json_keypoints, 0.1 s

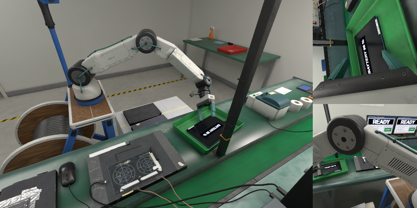R 817 -515 816, -38 -71 -60, -13 68 -72, 98. Camera 233 -1031 1394, 37 74 -56, 89 -45 0
{"arm": {"points": [862.3, -430.2, 887.6, 824.0, -555.0, 858.5, 809.2, -474.7, 773.2]}}

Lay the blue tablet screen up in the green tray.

{"arm": {"points": [860.8, -426.1, 881.8, 822.1, -551.3, 852.9, 807.5, -469.6, 766.6]}}
